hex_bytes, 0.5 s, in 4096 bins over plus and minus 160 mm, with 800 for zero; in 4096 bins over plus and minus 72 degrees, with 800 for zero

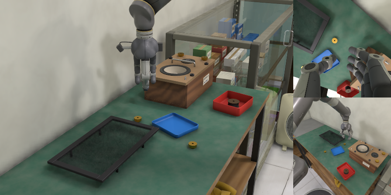R -9 532 1330, 1 100 4, -2 -4 100, 34, tips 0 -30 176, 30 28 178, 0 28 178, -30 27 178. Base. Camera 683, 0 41 91, 100 1 0

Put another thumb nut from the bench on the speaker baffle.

97F63EBE77F6824408C5D800800800800800800800800800800800800800800800
